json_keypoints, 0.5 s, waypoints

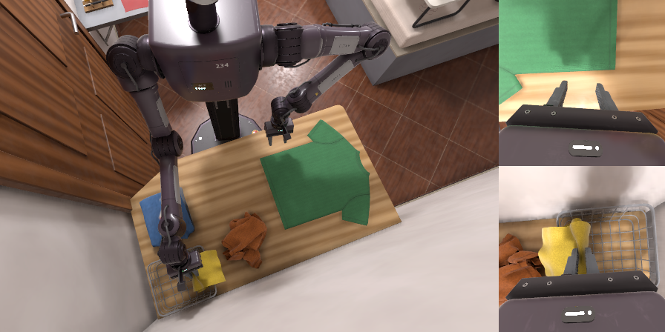R 704 -153 111, 43 11 -90, 25 -97 0, 13. L 209 231 74, 26 2 -97, 8 -100 0, 55. Base. Camera 600 53 1159, -26 4 -96, 11 99 1
{"right": {"points": [652.8, -166.4, 218.8, 699.9, -137.5, 111.0, 708.1, -169.3, 111.1]}, "left": {"points": [178.3, 228.5, 190.2, 212.5, 194.2, 74.2, 206.3, 268.7, 74.5]}, "base": [0.0, 0.0, 0.000]}

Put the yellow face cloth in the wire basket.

{"right": {"points": [666.0, -217.0, 174.3, 713.8, -190.6, 66.6, 720.8, -217.7, 66.7]}, "left": {"points": [178.3, 228.6, 190.2, 212.4, 194.3, 74.2, 206.2, 268.8, 74.4]}, "base": [0.1, 0.1, 0.000]}
